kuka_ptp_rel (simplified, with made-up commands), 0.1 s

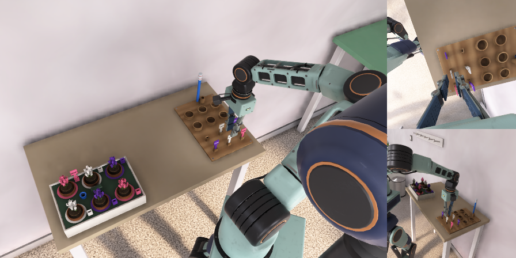R joints -52 -63 -108 113 -69 65 -71, 136 -438 103, 0 0 -100, 73 -69 0, 20. Torso joints 389. Base. Camera 117 355 1018, 13 -63 -77, -96 -28 7

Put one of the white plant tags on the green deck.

PTP_REL {A1 -0.19, A2 -0.36, A3 -0.43, A4 0.00, A5 -0.47, A6 -0.29, A7 -0.06}
